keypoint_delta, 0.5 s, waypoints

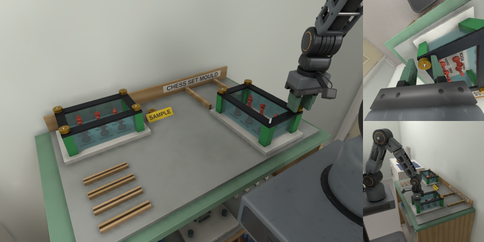R 348 371 591, 0 100 0, -98 0 -22, 34. Base. Camera 495, -1 58 81, 100 1 0

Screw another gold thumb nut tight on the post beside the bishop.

R500500500462500540538500460 B500500501
